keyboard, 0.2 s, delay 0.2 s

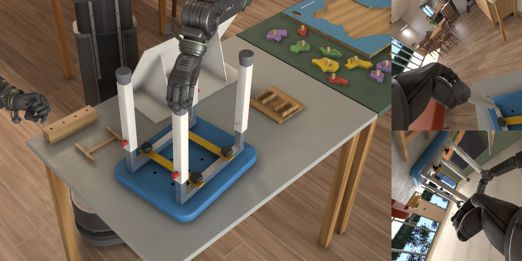R -425 1024 1204, 35 3 -94, 90 -27 33, 0, tips 18 37 67, 15 41 105, 5 37 63, -8 34 56, -18 33 50. L -32 820 1043, 1 100 -2, 39 1 92, 33, tips 15 -18 104, 19 -63 105, 3 -64 105, -11 -54 102, -23 -57 92. Base. Camera 1203, 1 66 75, 100 -1 0

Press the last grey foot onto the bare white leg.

L> z6 thumb 0 2 -1 index 0 -2 0 middle 0 -2 0 ring 0 -2 0 little 0 -1 0
